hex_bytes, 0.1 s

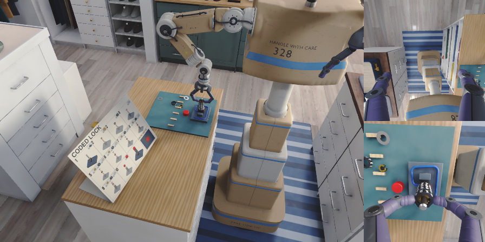R 106 956 1111, -2 100 2, 97 2 -25, 29, tips 0 -24 130, 0 22 131. L 491 446 630, 0 100 -1, -98 0 22, 126, tips 0 75 146, 0 -74 147. Base. Camera 1062, 0 70 71, 100 1 0

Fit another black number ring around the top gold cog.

7FF80080A800800800E2C800800800800800800800800800800800800000800800800800800800800800800
